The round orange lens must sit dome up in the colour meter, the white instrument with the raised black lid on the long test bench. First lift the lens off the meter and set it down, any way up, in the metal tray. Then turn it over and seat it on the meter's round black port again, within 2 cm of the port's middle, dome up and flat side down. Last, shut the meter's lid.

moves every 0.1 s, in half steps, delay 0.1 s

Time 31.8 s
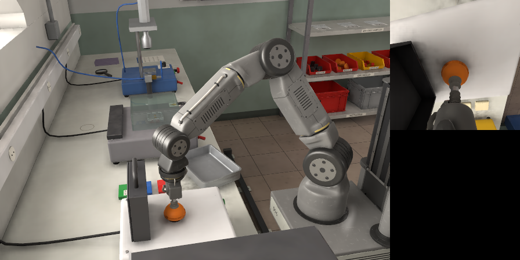C528 R482661439499600500598501522000e549574483

R499516498
R500510500
hold
hold
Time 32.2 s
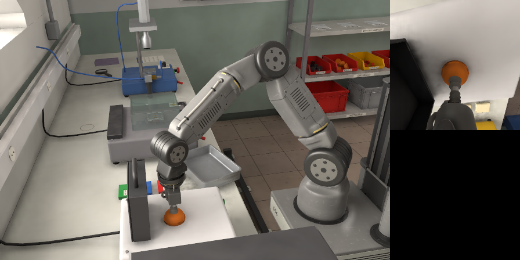C528 R482663438500600501598500522000e547576482

R500506500499500498530
hold
R500506500500500500500
hold
hold
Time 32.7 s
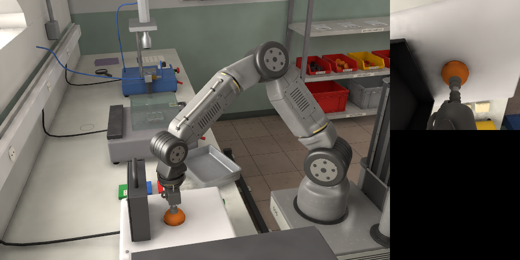C528 R482664438500600500598500522040e546576483

hold
R500492500
R500476500
R500456500500500504500
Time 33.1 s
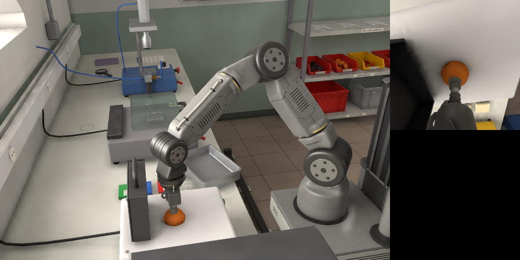C528 R482663438500600500597500522040e547576483

R498436501498500512500
R498422501498500520500
R497414499497500528500
R497416499495500530500e579462475
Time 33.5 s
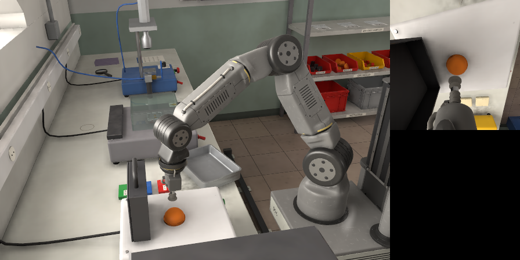C528 R481648438488599499597512522040e561567479

R496422502497500528500
R496438502497500523500
R497458499498500516500
R497476499499500509500
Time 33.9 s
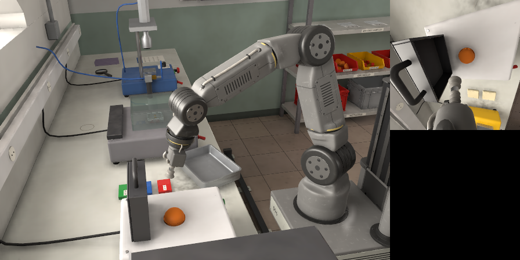C528 R481633438470595496593530522040e573563474

R498490501500500504500
R500496500
hold
hold
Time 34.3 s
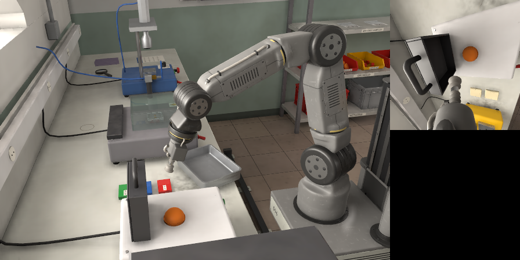C528 R481630438466594496592534521040e577562471

hold
R491486499
R478470499
R459452496
R445442493498500501500
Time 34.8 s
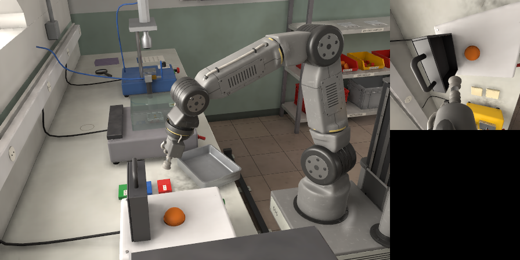C528 R478626438466594496592534522040e574562472

R427454492
R415472490
R410496488
R417518488
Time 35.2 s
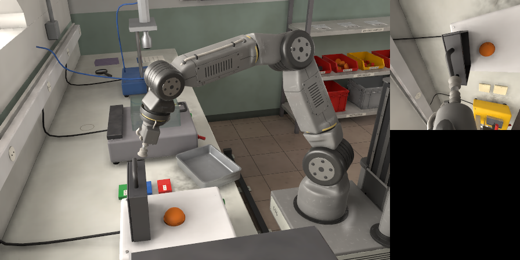C528 R463616436466594495592534521040e557569478

R438548492
R461570495
R475574498e471524508
R486568497e478520509
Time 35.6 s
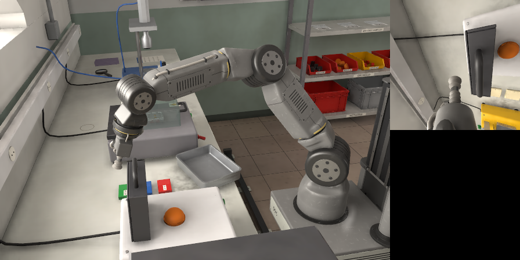C528 R449626434467594495592534521040e542577478

R510544502
R539514505
R558498508
R565496509
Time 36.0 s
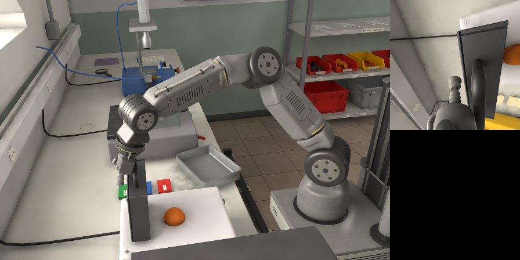C528 R451635435466594495591534521040e543578480

R571502509
R576508509
R574512510
R571520509
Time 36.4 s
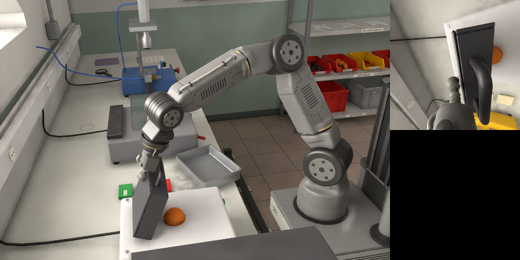C528 R468636437466594495591535521040e561567479

R567530509
R562538508
R558546508e544486477
R551550507
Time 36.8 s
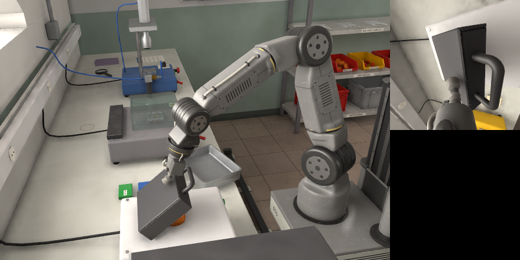C528 R482643439466594495591535521040e574563474

R542548506
R532544504
R523538503
R516532502
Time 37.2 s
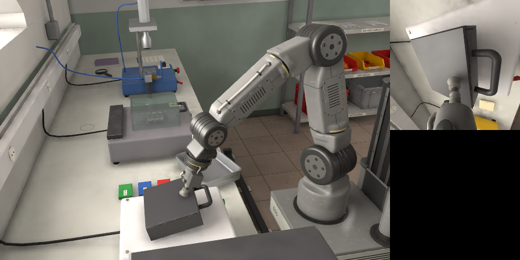C528 R491653440466594495591534521040e577562471

R509520501
R504512500
R503508501
R502506499
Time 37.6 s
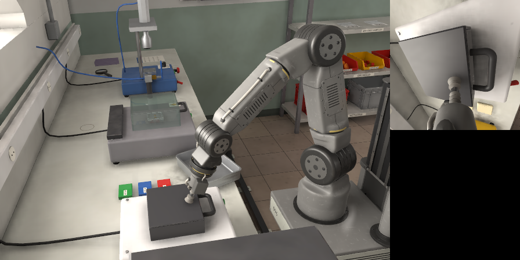C528 R493657440466594495592534521040e576562471

R502506499
R503506501
R503508501
R503508501
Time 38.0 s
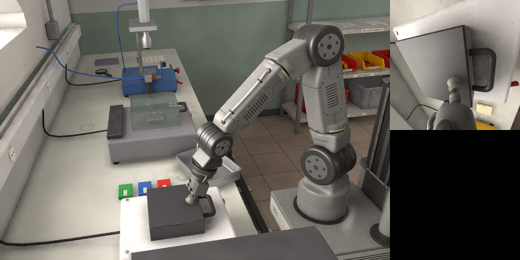C528 R493658440466594495591534521040e576562472

hold
hold
R508488503
R513470505501500497500
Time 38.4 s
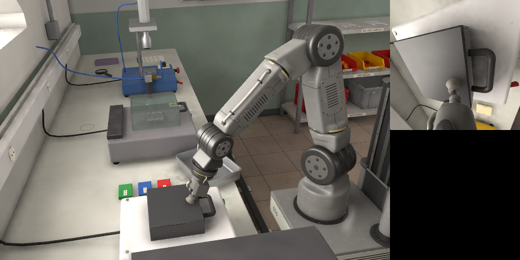C528 R493658440466594495591534521040e578562470

R517462504500500496500
R516460502498500496500
R517458499498500496500
R520448500498498494500
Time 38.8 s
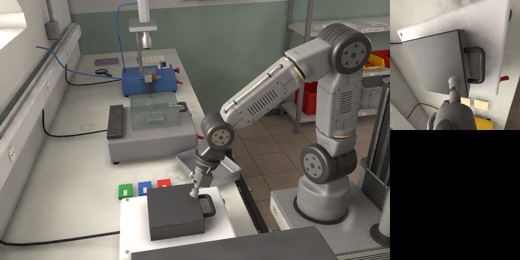C528 R497650441468595495592532521040e590561452

R524436505498498494500
R525436502498500494500
R520452500
R510474502
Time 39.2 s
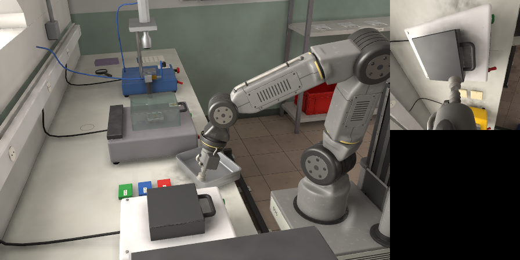C528 R502638441471596493593529521040e599563446

R505488502501500497500
R503496501
hold
R500500500
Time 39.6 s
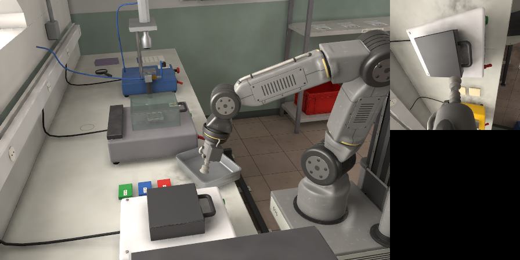C528 R503634442473596494594528521040e601563444

hold
hold
hold
hold
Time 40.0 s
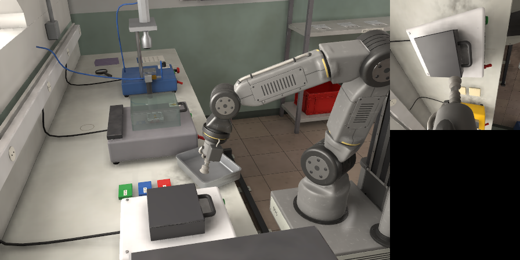C528 R503634442473596494594528521040e601563444

hold
hold
hold
hold
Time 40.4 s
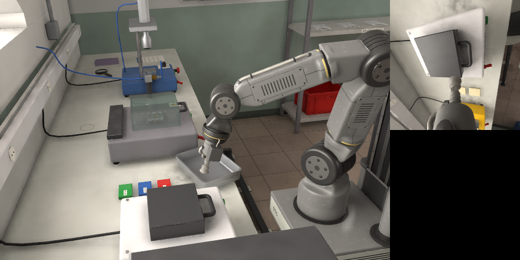C528 R503634442473596494594528521040e601563444

done
